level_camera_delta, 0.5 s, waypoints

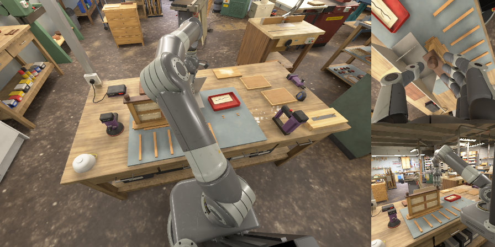R 24 524 688, 0 100 0, -45 0 -89, 43, tips 0 -34 176, 30 32 178, 0 33 178, -30 32 178. Base. Head -11 53. Camera 847, 0 80 60, 100 0 0

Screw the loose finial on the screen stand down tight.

R518468411500500500531t500484500i500516500m500515500r500516500 B500500500
